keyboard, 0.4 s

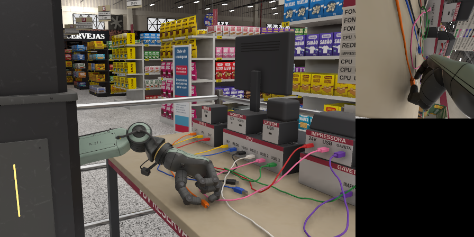R 72 370 801, 31 62 -72, 94 -6 35, 9, tips 22 36 129, 24 76 131, 8 53 89, -13 48 80. Base. Camera 382, 0 18 98, 100 1 0

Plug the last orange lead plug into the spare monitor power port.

> f9 x1 thumb 1 1 1 index 0 -1 0
